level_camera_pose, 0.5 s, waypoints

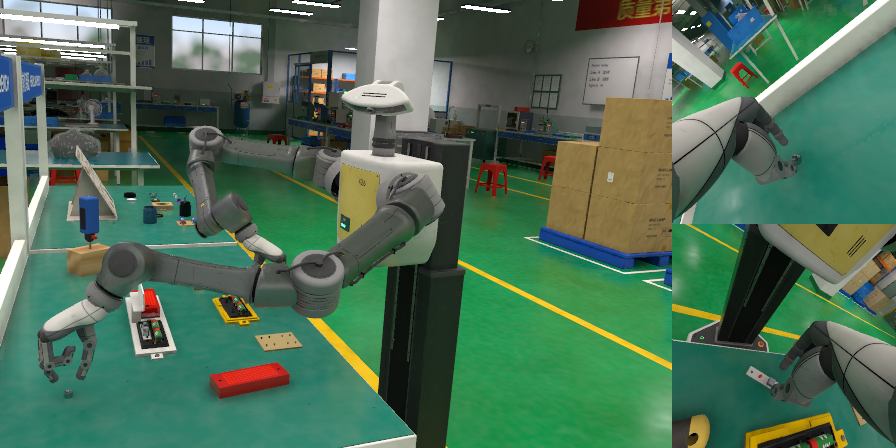R -148 523 1550, 0 100 0, 99 0 -13, 14, tips 15 29 135, 17 71 136, 7 47 80, -11 43 71. L -454 523 996, 0 100 0, 92 0 38, 15, tips 15 -28 134, 16 -72 135, 7 -47 80, -11 -43 72. Base. Camera 568, 1 21 98, 100 -6 0
R463631638500600500599500487014t500500500i500500500m500500500r500500500 L386631499500600500592500538015t500500500i500500500m500500500r500500500 B500500500

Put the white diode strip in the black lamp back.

R463636637500600500599500487008t501503500i500497500m500500499 Lt500499500i499500500m499500500
